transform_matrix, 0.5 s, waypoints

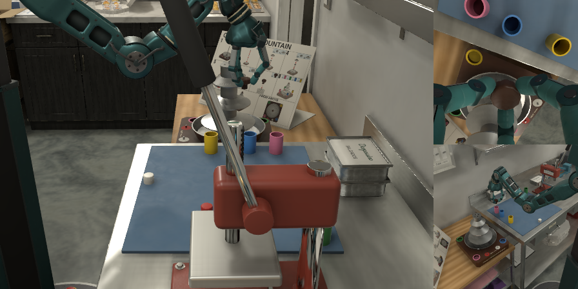R 511 318 1071, 1 2 -100, -96 -27 -1, 26, tips 0 -21 152, 18 10 152, -19 11 152. Base. Camera 916 -831 1458, -35 83 -43, 92 39 0
matrix: 0.269 -0.963 0.008 0.511 -0.963 -0.269 0.019 0.318 -0.016 -0.013 -1.000 1.071; gripper: 0.026; thumb: 0.000 -0.021 0.152; index: 0.018 0.010 0.152; middle: -0.019 0.011 0.152
base: 0.000 0.000 0.000

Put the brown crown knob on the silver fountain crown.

matrix: 0.604 -0.797 -0.003 0.431 -0.797 -0.604 0.013 0.437 -0.012 -0.006 -1.000 1.103; gripper: 0.011; thumb: 0.000 -0.013 0.148; index: 0.007 0.004 0.147; middle: -0.008 0.005 0.147
